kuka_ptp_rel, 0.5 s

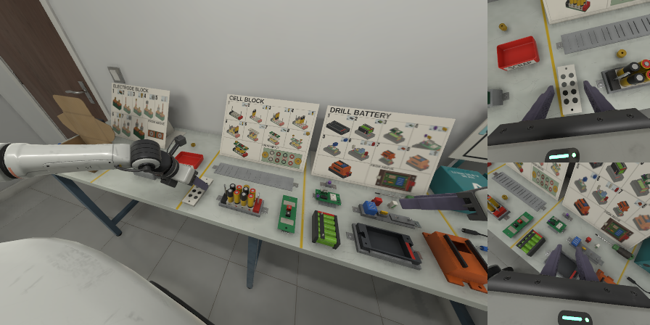R joints 80 62 -71 106 -95 66 4, 557 -226 182, 45 36 -82, 63 -77 0, 36. L joints 105 89 -122 126 -124 56 53, 440 397 54, 49 4 -87, 8 -100 0, 75. Torso joints 386. Base. Head 27 40. Camera 146 39 515, 68 35 -64, 46 -89 0

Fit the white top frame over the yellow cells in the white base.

L: PTP_REL {A1 -4.44, A2 -3.92, A3 -2.02, A4 -3.89, A5 -4.73, A6 -5.28, A7 4.85}
